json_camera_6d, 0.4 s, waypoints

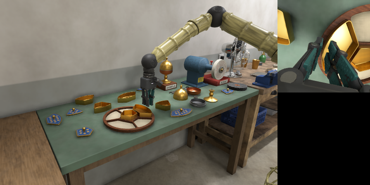R 51 54 1093, -3 94 34, -77 20 -61, 16. Base. Camera 499, -1 -94 -34
{"arm": {"position": [0.051, 0.054, 1.093], "rotation": [0.637, 0.278, -0.719, -0.771, 0.198, -0.606], "gripper": 0.016}, "base": [0.000, 0.000, 0.000]}

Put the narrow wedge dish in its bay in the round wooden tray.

{"arm": {"position": [0.086, 0.008, 1.119], "rotation": [0.953, 0.107, -0.282, -0.302, 0.318, -0.899], "gripper": 0.049}, "base": [0.000, 0.000, 0.001]}
